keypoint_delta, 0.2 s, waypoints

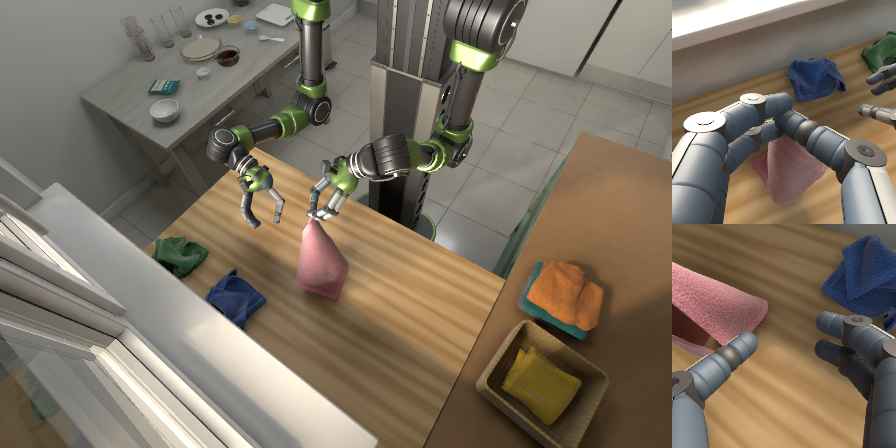R -252 815 528, 15 70 -70, -99 16 -5, 43, tips 0 -29 145, 12 32 146, -12 31 146. L -102 696 467, -67 56 -50, -52 14 85, 0, tips 0 2 140, 12 -3 143, -12 -6 145. Base. Camera 1833, -6 85 53, 100 7 0

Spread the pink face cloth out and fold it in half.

R532509499497490496537471478t500513498i500489499m500489499 L500500500t500490495i500509496m500512494 B500500500
